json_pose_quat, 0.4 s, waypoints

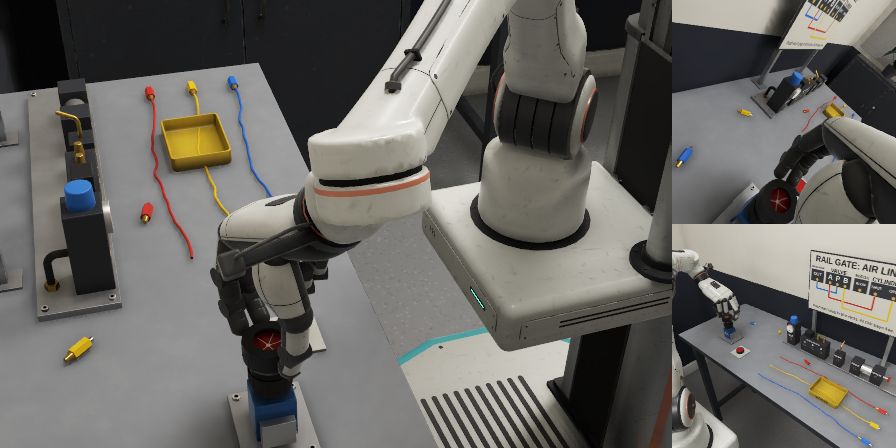R 523 312 131, 2 1 -100, 25 -97 0, 58, tips 21 27 176, 34 106 178, 9 106 178, -14 57 94, -30 55 85. Camera 677 1017 786, -25 -77 -59, -95 30 0
{"arm": {"position": [0.523, 0.312, 0.131], "rotation": [0.004, -0.992, -0.126, -0.009], "gripper": 0.058, "thumb": [0.021, 0.027, 0.176], "index": [0.034, 0.106, 0.178], "middle": [0.009, 0.106, 0.178], "ring": [-0.014, 0.057, 0.094], "little": [-0.030, 0.055, 0.085]}}

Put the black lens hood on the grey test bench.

{"arm": {"position": [0.522, 0.312, 0.130], "rotation": [0.002, -0.992, -0.122, -0.004], "gripper": 0.049, "thumb": [0.021, 0.031, 0.176], "index": [0.034, 0.101, 0.178], "middle": [0.009, 0.101, 0.178], "little": [-0.030, 0.055, 0.084]}}
